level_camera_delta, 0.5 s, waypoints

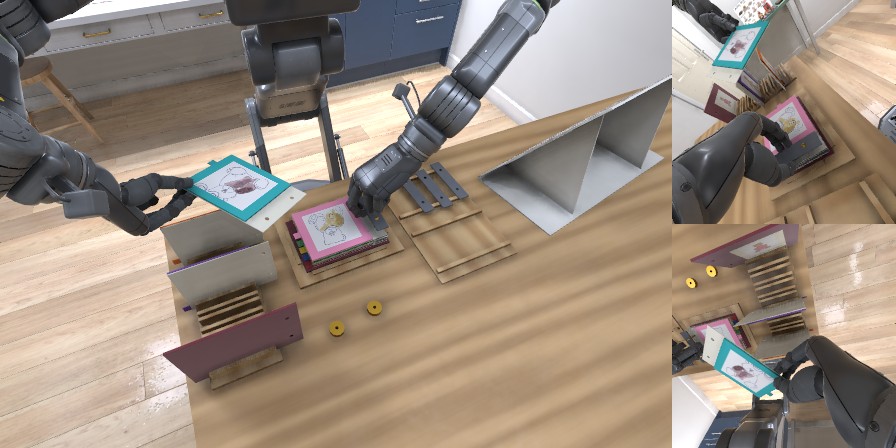R -219 365 353, 49 35 80, -19 94 -29, 0, tips 18 41 124, 25 55 127, 7 54 125, -10 43 56, -21 38 54. L 62 503 440, -3 100 -1, 91 3 41, 19, tips 15 -29 125, 23 -63 125, 6 -64 125, -9 -41 58, -20 -38 54. Base. Camera 556, 0 79 62, 100 0 0

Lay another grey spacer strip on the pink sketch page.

R500500500t502527487i496485494m498490494r500500499l501500500 L499501500500500500485t501488497i499507498m500506498r500500499l500499500 B500500500
